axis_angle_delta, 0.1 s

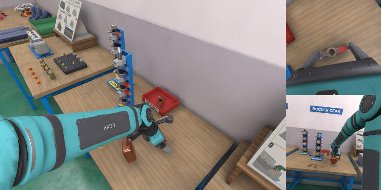R 705 199 29, 48 -12 -87, -23 -97 0, 98. Base. Camera 406 -83 633, 43 63 -65, 82 -57 0

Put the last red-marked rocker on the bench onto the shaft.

position: -0.1 0.7 4.5; rotation: -0.10 0.12 0.99 0.5; gripper: 8.8
